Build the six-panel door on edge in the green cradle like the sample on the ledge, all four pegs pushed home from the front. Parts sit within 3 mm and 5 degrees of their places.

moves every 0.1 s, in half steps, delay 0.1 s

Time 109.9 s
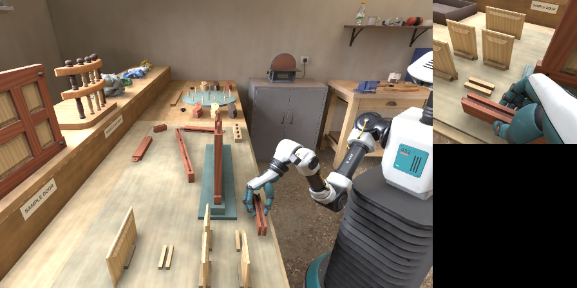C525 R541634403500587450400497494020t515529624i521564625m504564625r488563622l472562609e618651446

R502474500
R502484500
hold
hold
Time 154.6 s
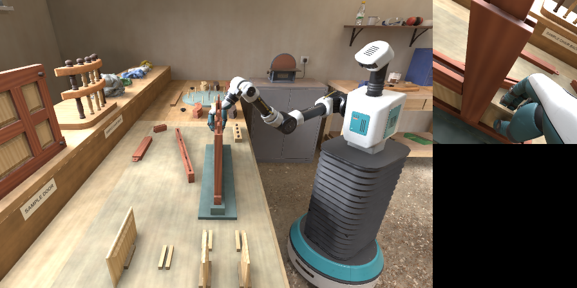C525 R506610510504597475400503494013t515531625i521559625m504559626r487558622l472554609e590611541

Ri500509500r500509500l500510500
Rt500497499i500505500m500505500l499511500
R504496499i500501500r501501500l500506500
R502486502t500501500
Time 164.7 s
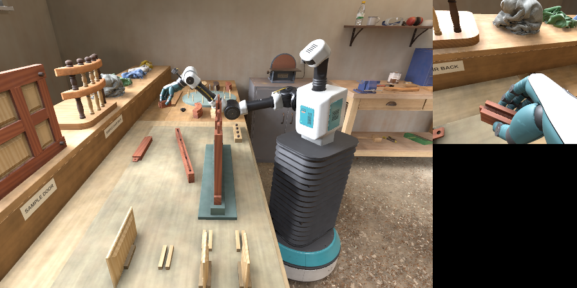C525 R428602596468587461420497559019t515528624i521563625m504562625r488562622l473560609e526613598

hold
hold
Rt500514496l501499500
B498502503
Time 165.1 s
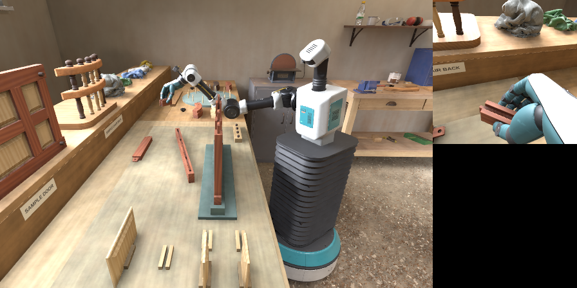C525 R428601596469587461419497558019t515528624i521563625m504563625r488562622l471560609e526612599

B491509512
R506494499 B480518526
B469526539
B460533550
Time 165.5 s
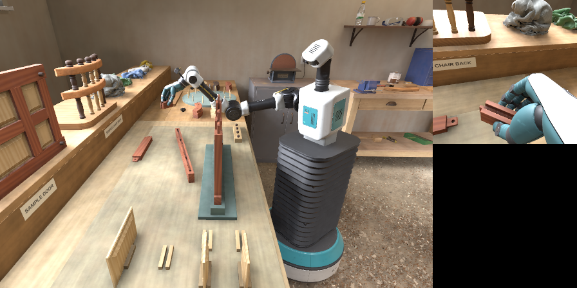C525 R433602584471587459416497554019t515528624i521563626m504563625r488562622l472560609e530612594

B454538558
B451540561
B452540561
B455537558
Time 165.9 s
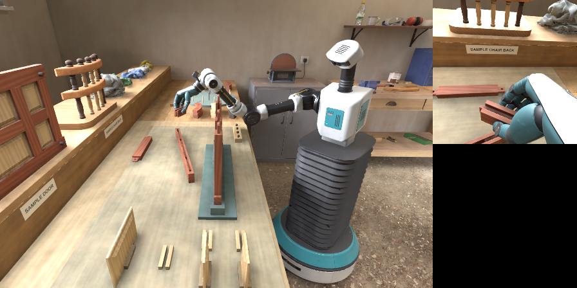C525 R464600542478587455407496537019t515528624i521563626m504563625r488562622l472560609e557612569

B459534552
B466528543
B476520531
B488511517
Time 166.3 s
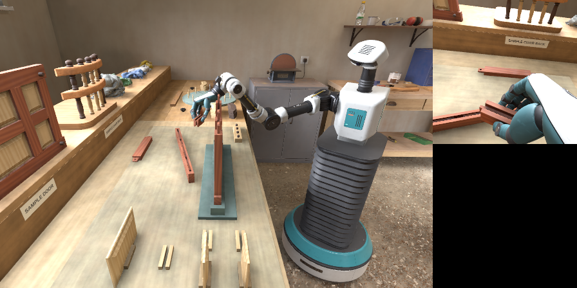C525 R485600519484587453403496525019t515528624i521563626m504563625r488562622l472560609e573612557

hold
hold
hold
hold
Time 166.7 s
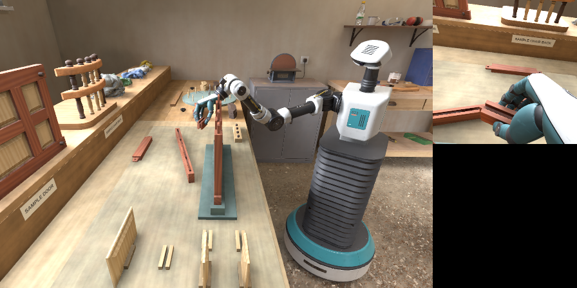C525 R487602516486587452403497524019t515528624i521563626m504563625r488562622l472560609e577612554

hold
hold
hold
hold
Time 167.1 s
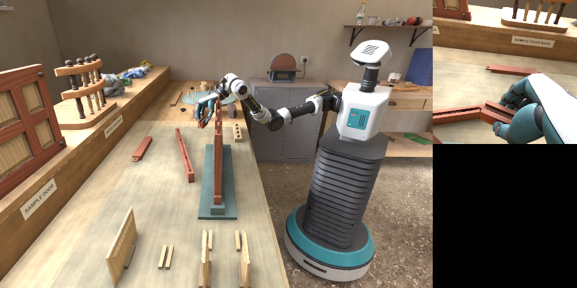C525 R488601516485587452403496524019t515528624i521563626m504563625r488562622l472560609e577612554

hold
hold
R519484507503490504500m500498499l499499500
R534472511507480505500
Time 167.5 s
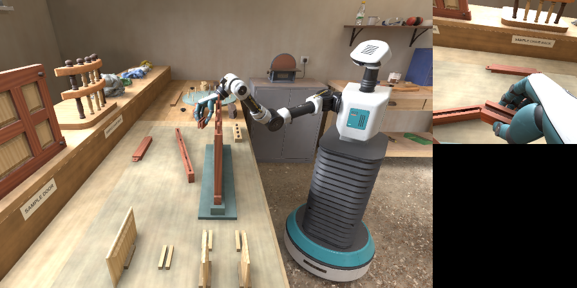C525 R489600516486587452402496521019t515528624i521563626m504563625r488562622l472560609e577613555

R547458517507472509500
R553452516505468507500
R564462509504468499500
R566478496502474490500
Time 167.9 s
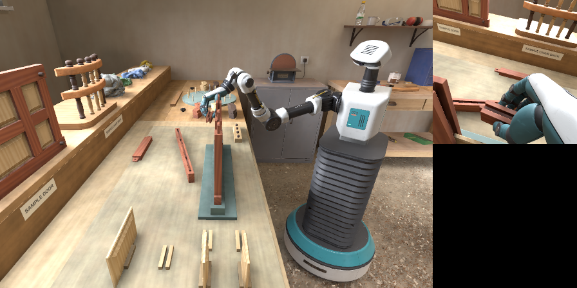C525 R499593519492588454400491501019t515528624i521563626m504563625r488562622l471559609e576614562

R550500482501482490500
R526512474
R509512480499498496500l502500500
R503500493500500498500
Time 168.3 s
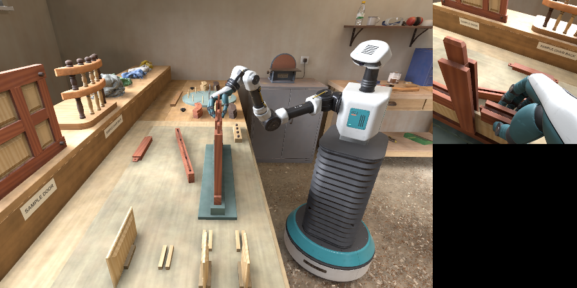C525 R506594515500589454400496493019t515528624i521563626m504563625r488562622l471559609e576615562

hold
hold
hold
R504496499500502500500
R504496499502504498500
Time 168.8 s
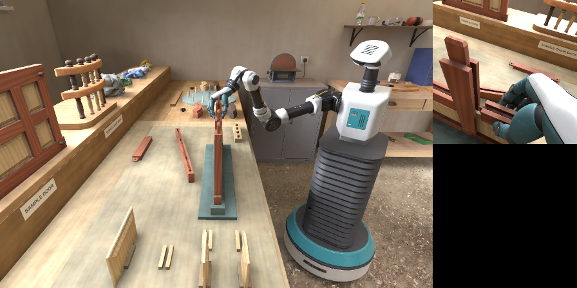C525 R506594515501589454400497493019t515528624i521563626m504563625r488562622l472560610e576615561

R504498499501504496500
R504502497
R504508499500502500500
R504508499
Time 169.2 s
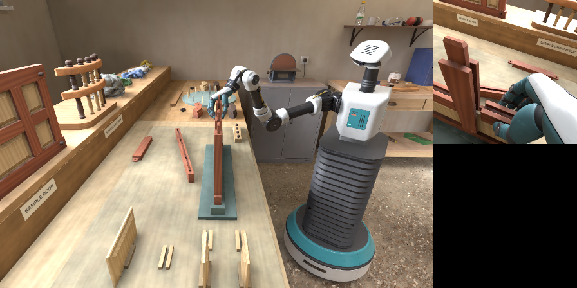C525 R506595514501589454400499495019t515528624i521563626m504563625r488562622l472560610e576615560

R502506498
R503500493
R504498489
R504496487
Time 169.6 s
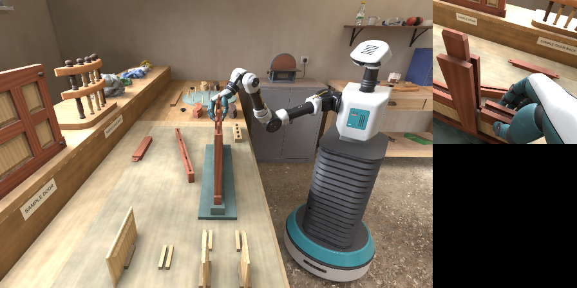C525 R506597514501589454400499496019t515528624i521563626m504563625r488562622l472560610e577616560

R504498489
R503500493
R504502497
R502502500
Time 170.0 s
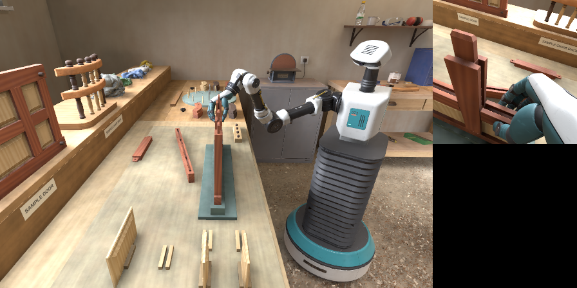C525 R506597512501589454400499495019t515528624i521563626m504563625r488562622l472560610e577616558

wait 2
Rt500511498i499494499m500498500r500498499l500499500
Rt500504499i500498499m500499500r500499500
Rt500499500i500501500m500501500r500501500l500501500
Rt500497500i500503500m500503500r500503500l500503500
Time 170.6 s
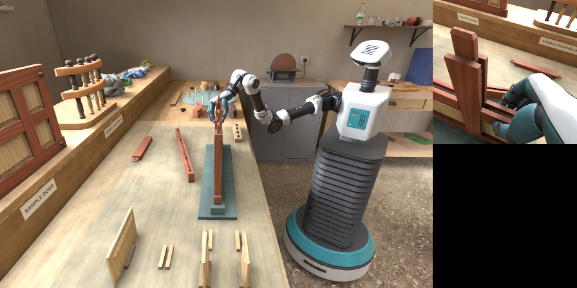C525 R506598511501589454400498495020t515528624i521563626m504563626r488562622l471559610e577617558

Rt500495500i500505500m500505500r500505500l501504500
Rt500494500i500508500m500507500r500509500l500512500
Rt500496500i500506500
Rt500499500i500503500l501509500
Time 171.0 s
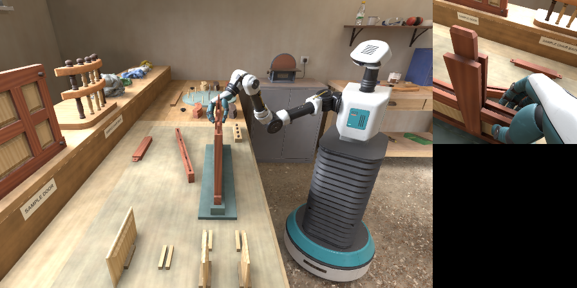C525 R506598511501589454400499495032t515522624i521570626m504569626r488569622l471567610e577617558

hold
hold
R504494501
R505480505
R503462510t500496500i500504500m500504500r500503500l500504499
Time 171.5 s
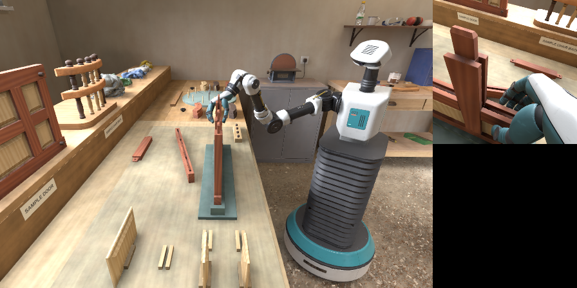C525 R506598511501589454400499495034t515522624i521571626m504571626r488572622l472573610e577617558

R502450512t500489500i500511500m500511500r500511500l500512499
R500448512
R487454508498500500500
R476462504496500503500l500502500
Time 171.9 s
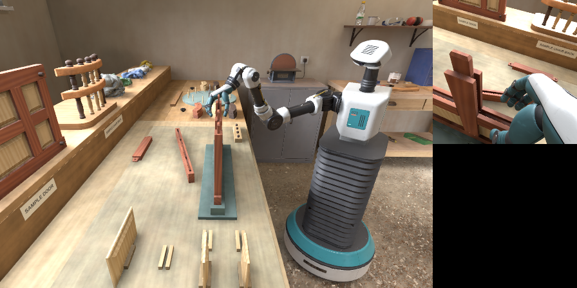C525 R505589514501589454400499495053t515513625i521581626m504581626r488582622l472584609e576608555

R480476501496500503500
hold
R502494500
hold
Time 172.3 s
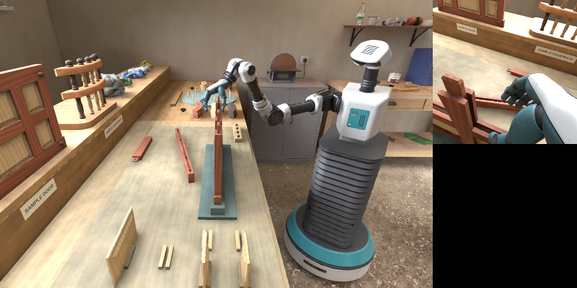C525 R501585514500588452400498495056t515511624i521582626m504582626r488583622l472585609e576605554

hold
hold
hold
B503497498
B510491495
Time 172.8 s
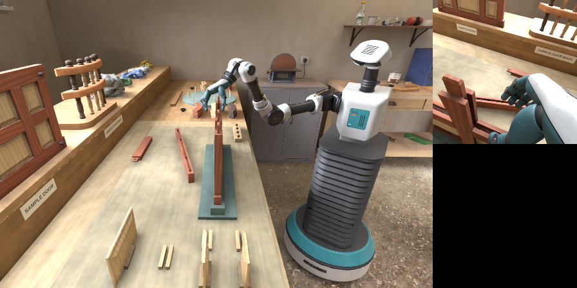C525 R501585514500588452400498495056t515511624i521582626m504582626r488583622l472585609e576605554

B518484491
B525478488
B532472484
B537467481
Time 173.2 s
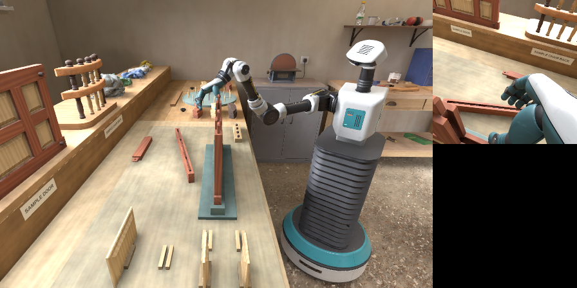C525 R492585516499588452400497498056t515511624i521582626m504582626r488583622l472585609e567604555

B542463479
B544461478
B545460477
B545460477
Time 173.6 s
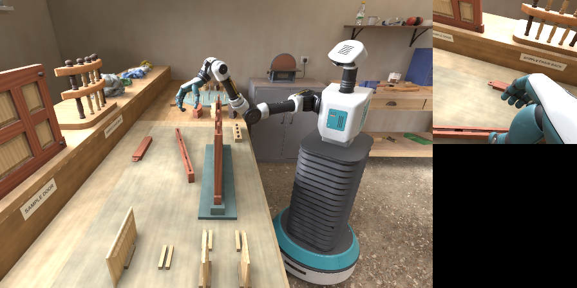C525 R464585525496588453400498505056t515511624i521582626m504582626r488583622l472585609e539604559

B543461478
B541463479
B536467481
B531472484
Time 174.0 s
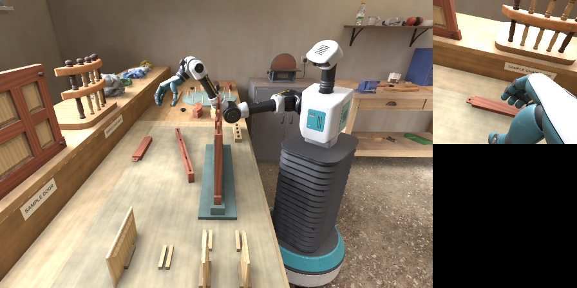C525 R441586533493588453401498510056t515511624i521582626m504582626r488583622l472585609e521605562

B525478487
B518485491
B510492495
hold
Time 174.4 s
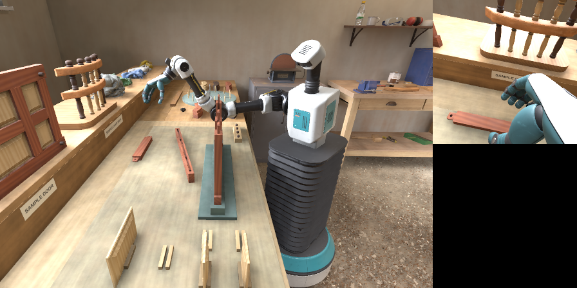C525 R424585541491588453401498514056t515511624i521582626m504582626r488583622l472585609e505605566

hold
hold
hold
hold
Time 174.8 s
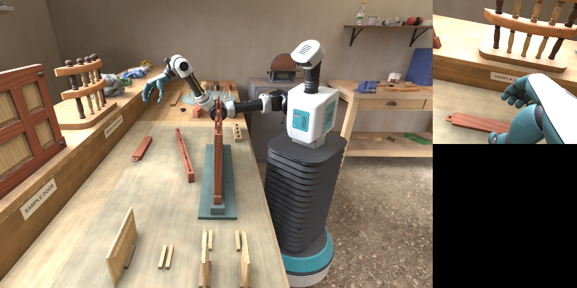C525 R425584541491588453401497514056t515511624i521582626m504582626r488583622l472585609e505605566

hold
hold
hold
hold
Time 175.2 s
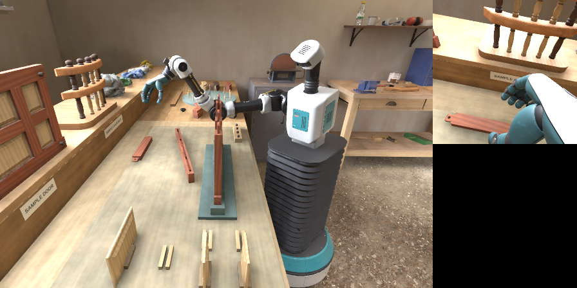C525 R424585541491588453401498514056t515511624i521582626m504582626r488583622l472585609e505605566

hold
R492526501510498499500
R482558501519496495500
R474584500527494494500
